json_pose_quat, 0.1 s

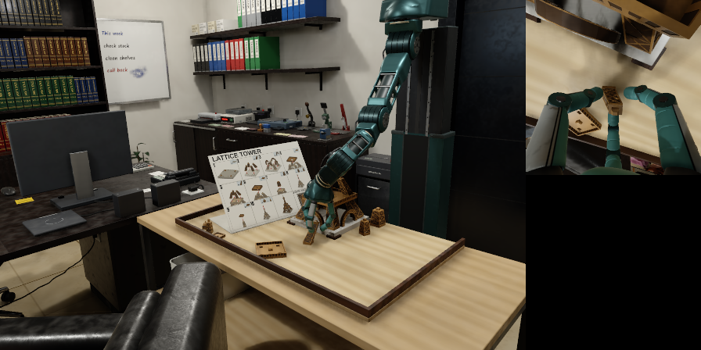R 580 -13 68, 14 -7 -99, 16 99 -5, 38, tips 0 -27 152, 23 14 152, -24 14 153. Base. Camera 1535 806 594, -64 -72 -26, -74 68 -4
{"arm": {"position": [0.580, -0.013, 0.068], "rotation": [0.074, 0.081, 0.994, -0.029], "gripper": 0.038, "thumb": [0.000, -0.027, 0.152], "index": [0.023, 0.014, 0.152], "middle": [-0.024, 0.014, 0.153]}, "base": [0.000, 0.000, 0.000]}

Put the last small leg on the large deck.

{"arm": {"position": [0.581, -0.013, 0.065], "rotation": [0.075, 0.081, 0.994, -0.029], "index": [0.024, 0.013, 0.152]}}
